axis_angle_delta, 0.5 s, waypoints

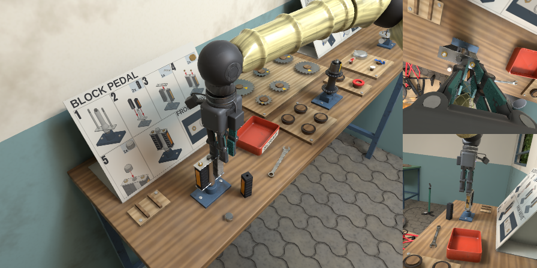R 699 -201 150, -1 -1 -100, -34 -94 1, 17. Camera 525 294 667, 31 -68 -66, -93 -37 -6

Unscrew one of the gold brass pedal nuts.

position: 0.0 0.2 -0.1; rotation: 0.03 -0.01 -1.00 3.8
